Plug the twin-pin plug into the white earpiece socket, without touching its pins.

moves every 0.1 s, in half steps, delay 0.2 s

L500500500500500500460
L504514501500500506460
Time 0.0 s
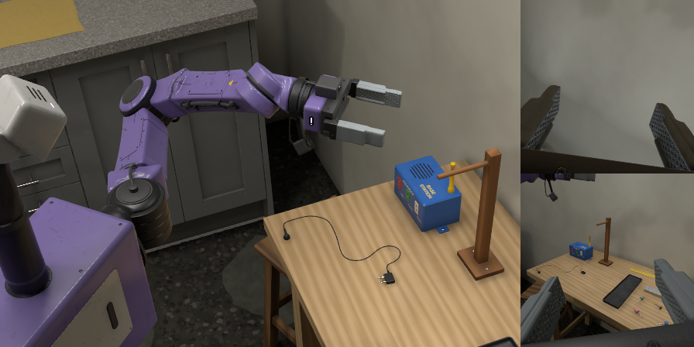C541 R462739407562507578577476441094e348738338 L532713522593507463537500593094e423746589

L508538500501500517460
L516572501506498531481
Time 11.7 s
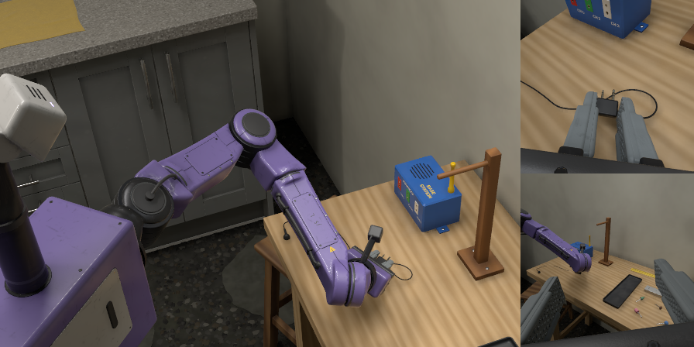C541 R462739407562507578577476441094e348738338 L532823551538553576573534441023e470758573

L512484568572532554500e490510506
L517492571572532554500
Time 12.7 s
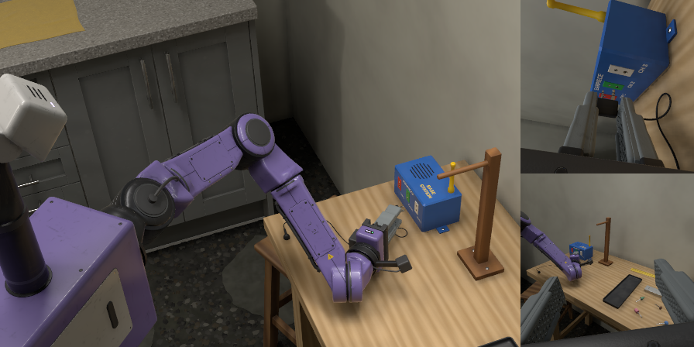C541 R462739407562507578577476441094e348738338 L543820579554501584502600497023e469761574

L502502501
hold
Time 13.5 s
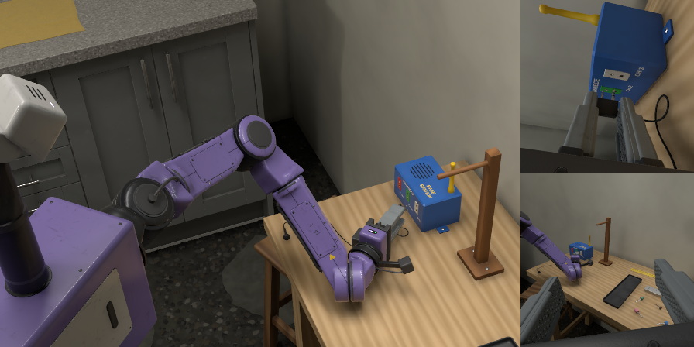C541 R462739407562507578577476441094e348738338 L545821580555501584500600499023e469761573

L520508502500496500500
L517506505
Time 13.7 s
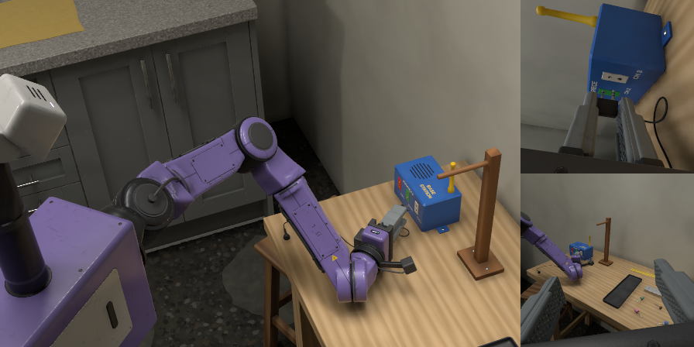C541 R462739407562507578577476441094e348738338 L546822580554501584500600499023e470762573

L515502504
L511500505
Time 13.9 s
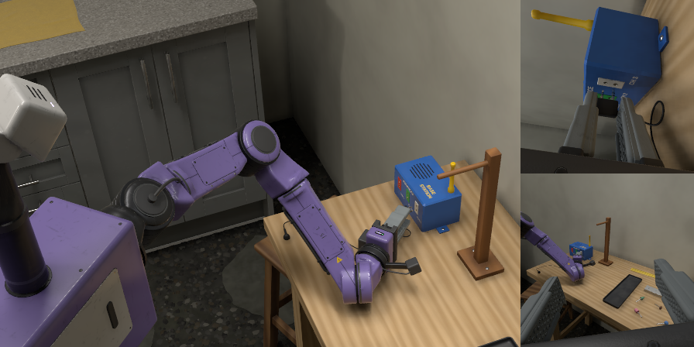C541 R462739407562507578577476441094e348738338 L548822581553500585500600499023e471763571

L510500503
L506500502
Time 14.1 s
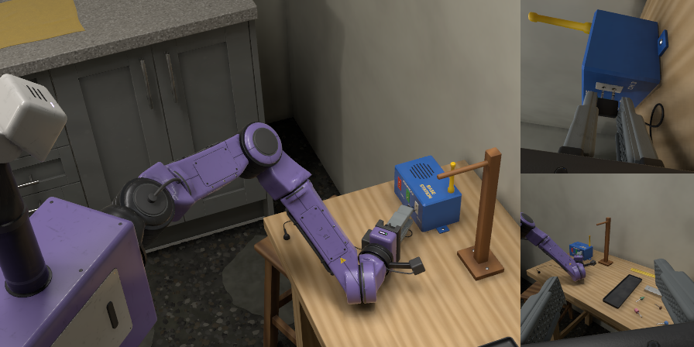C541 R462739407562507578577476441094e348738338 L549823581553500585500600499023e472764571

L506500502
L504500501
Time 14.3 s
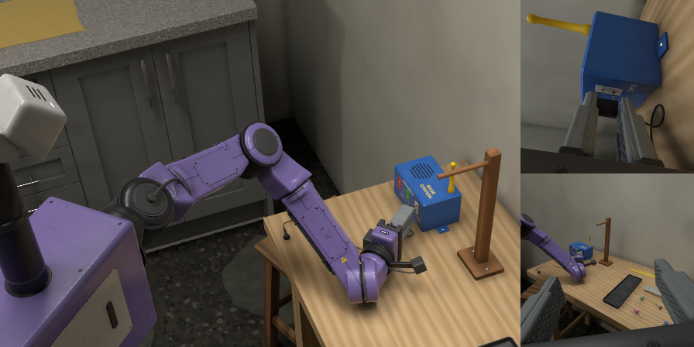C541 R462739407562507578577476441094e348738338 L550823581553501585500600499023e472764570

hold
hold
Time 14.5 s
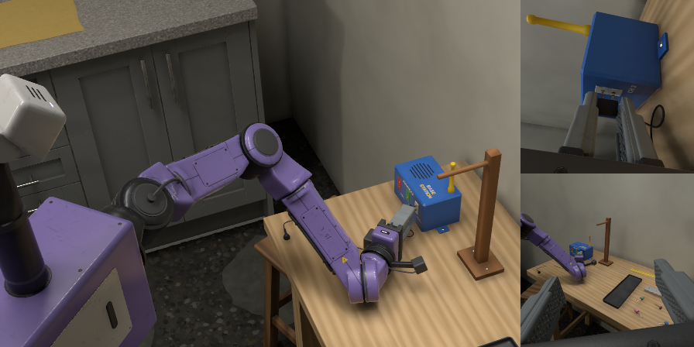C541 R462739407562507578577476441094e348738338 L550823581553501585500600499023e472764570

L504500501
L506500502
L510500503
L513500504
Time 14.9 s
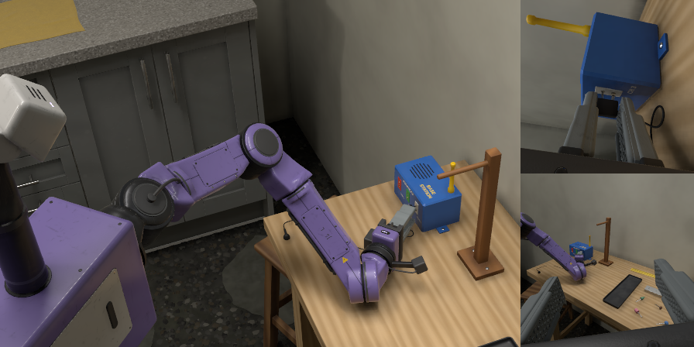C541 R462739407562507578577476441094e348738338 L550823582553501585500600499023e472764570

L515500504
L517500505500502500500
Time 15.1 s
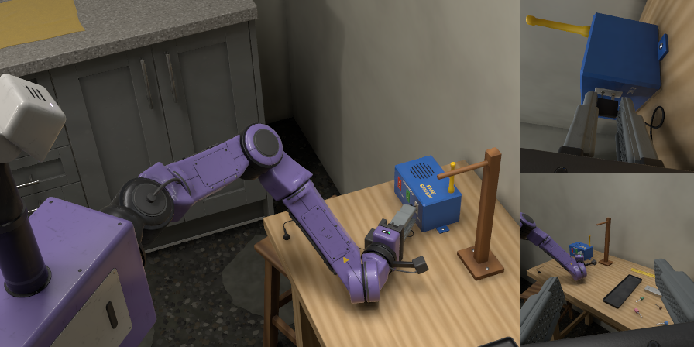C541 R462739407562507578577476441094e348738338 L550823582552501585500600499023e473764570

L521500508
L523500508
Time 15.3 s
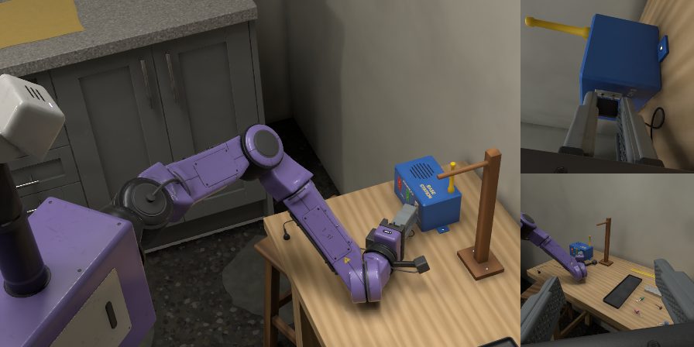C541 R462739407562507578577476441094e348738338 L551823582552500585500600500023e473764569

L523500508
L521500508
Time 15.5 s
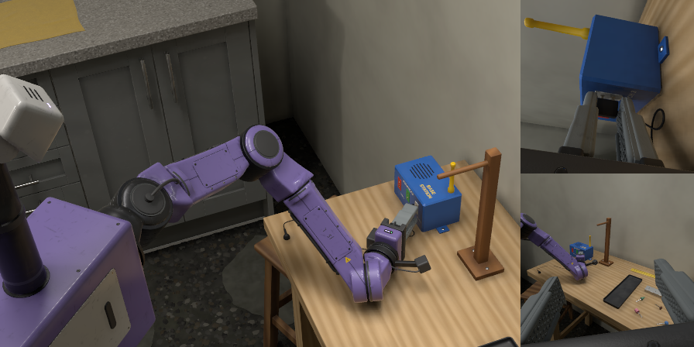C541 R462739407562507578577476441094e348738338 L551823582552501586499600500023e473764569

hold
hold
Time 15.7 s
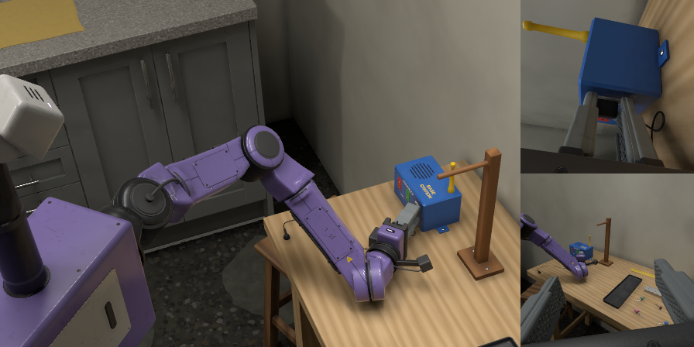C541 R462739407562507578577476441094e348738338 L553823582552501585500600499023e473765569

hold
L513500504
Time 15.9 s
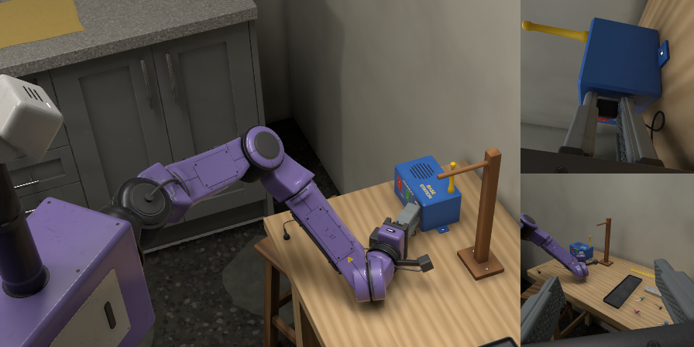C541 R461739407562507578577476441094e348738338 L553823582552501586499600499023e474765569

L512500503
L506500502
L502500501
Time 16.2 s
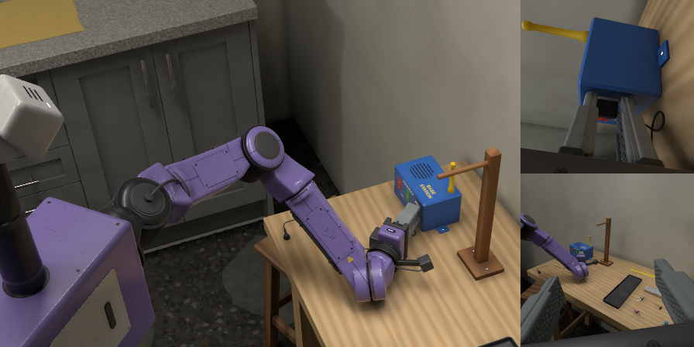C541 R462739407562507578577476441094e348738338 L553823582552501586499600499023e474765569

L501500498
L499500498
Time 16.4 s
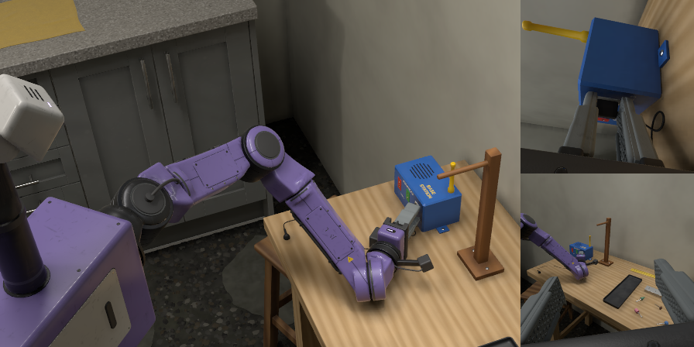C541 R462739407562507578577476441094e348738338 L553823582552501586499600499023e474764569

hold
hold
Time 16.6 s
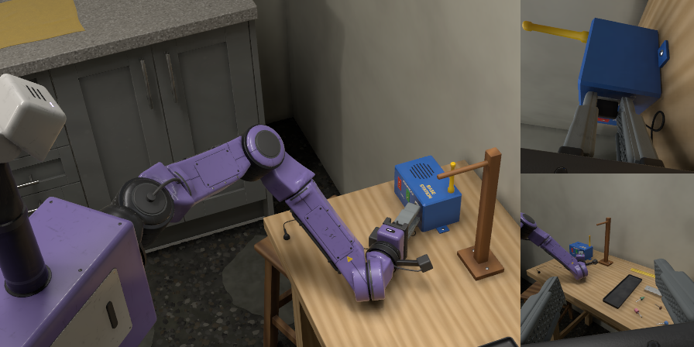C541 R462739407562507578577476441094e348738338 L553823582552501585500600500023e473764569

hold
L499500498500500500511
hold
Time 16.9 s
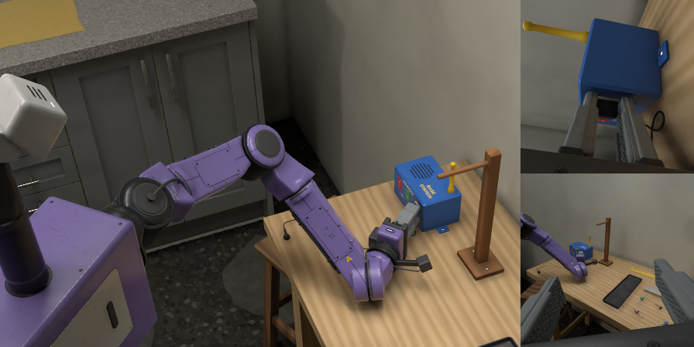C541 R462739407562507578577476441094e348738338 L553823582553501585500600500023e473764569

hold
hold
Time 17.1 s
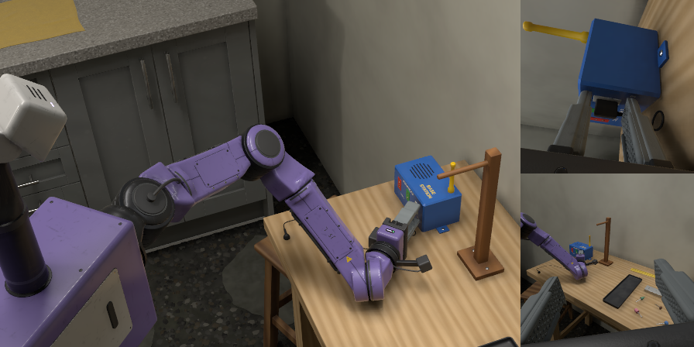C541 R462739407562507578577476441094e348738338 L553823582553501585500600500034e473764569

L495500496
L490498491
L481494480
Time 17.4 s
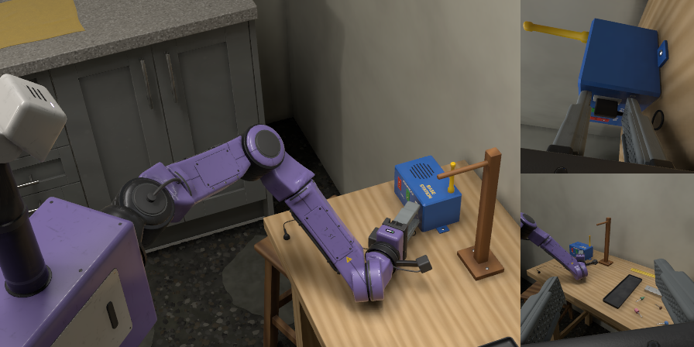C541 R462739407562507578577476441094e348738338 L552823582553501585500600500034e473764569

L471486469
L460472459
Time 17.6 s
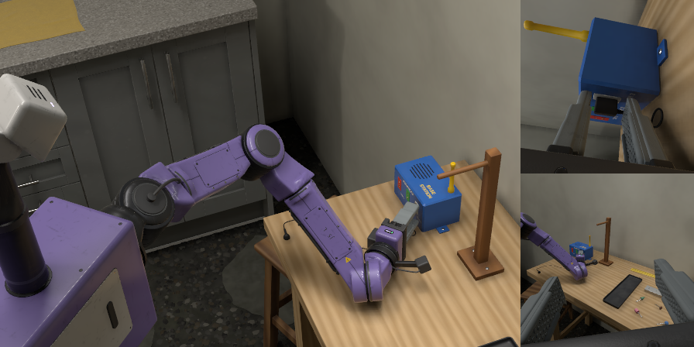C541 R462739408562507578577476441094e348738338 L552823582553501585500600499034e473764570

L449452452
L449442454
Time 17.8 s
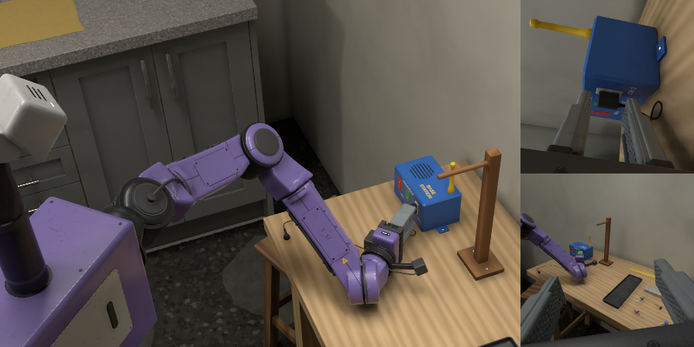C541 R462739407562507578577476441094e348738338 L549822579553501585500600499034e472763570

L455444460
L470458473
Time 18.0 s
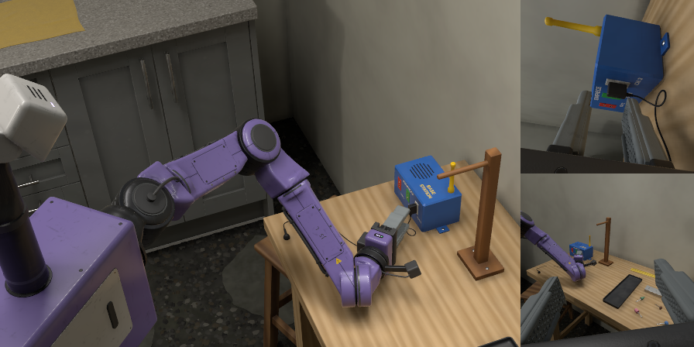C541 R462739407562507578577476441094e348738338 L545818575553501585500600499034e471762572

hold
L497492497
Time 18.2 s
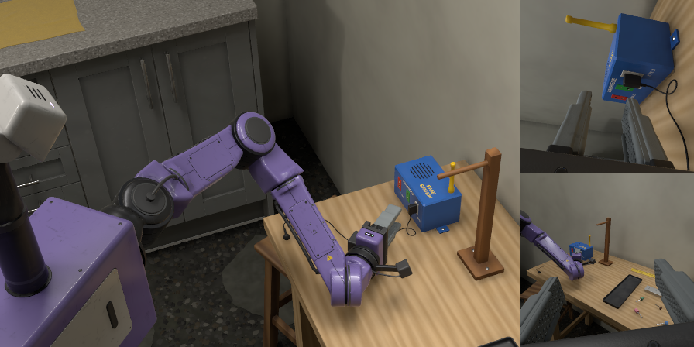C541 R462739407562507578577476441094e348738338 L540813571553501585499600499034e469759574

L500500500
hold
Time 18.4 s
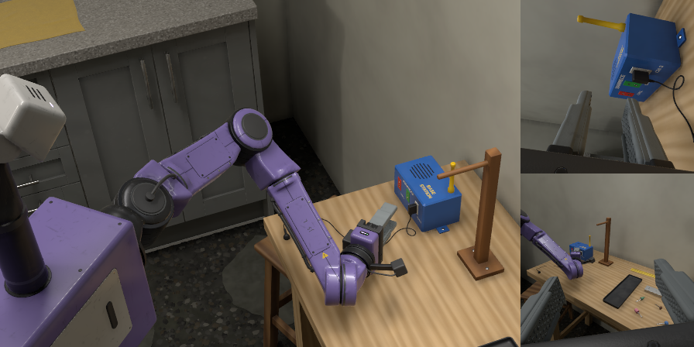C541 R462739407562507578577476441094e348738338 L539810569553501585500600499034e468758575

hold
hold
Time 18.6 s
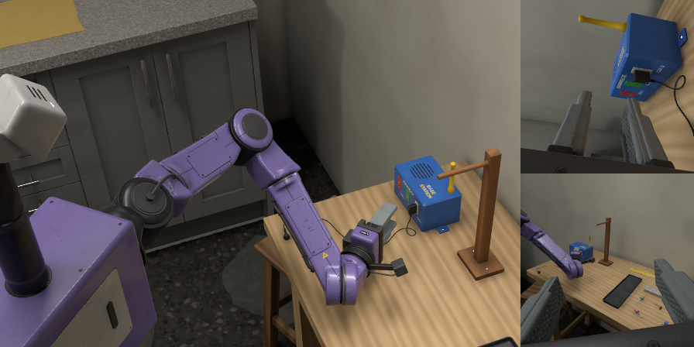C541 R462739407562507578577476441094e348738338 L539810569553501585500600499034e468758575

hold
hold
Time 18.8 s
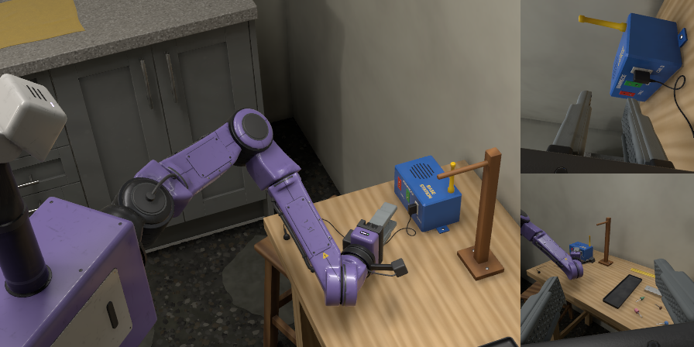C541 R462739407562507578577476441094e348738338 L539810569553501585500600499034e468758575

hold
hold
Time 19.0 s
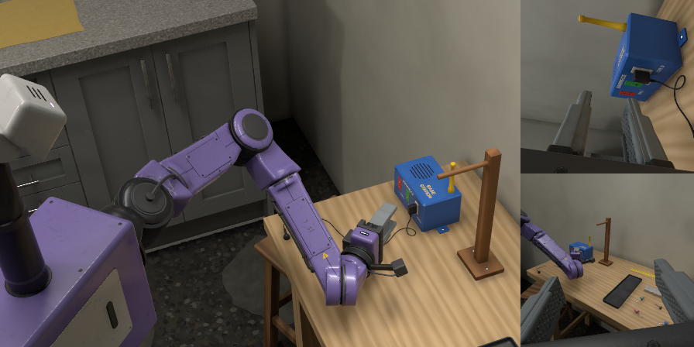C541 R462739407562507578577476441094e348738338 L539810569553501585500600500034e468758575

hold
hold
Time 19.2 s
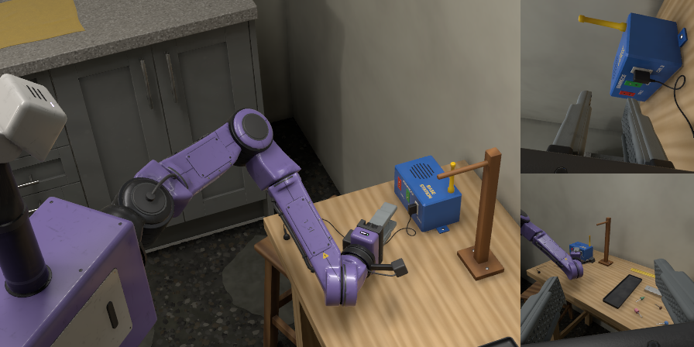C541 R462739407562507578577476441094e348738338 L539810569553501585500600500034e468758575

done
